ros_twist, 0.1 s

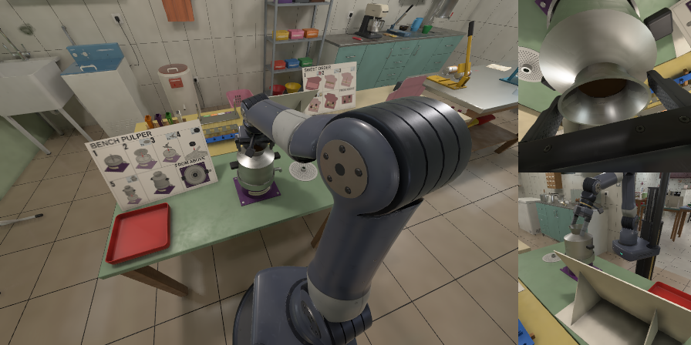R 530 197 243, 41 6 -91, -14 99 0, 110. Camera 19 158 675, 66 3 -75, 5 -100 0

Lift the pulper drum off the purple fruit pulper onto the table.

twist: {linear: {x: 0.007, y: -0.002, z: 0.001}, angular: {x: 0.00, y: 0.01, z: 0.04}}
gripper: {position: 0.080}
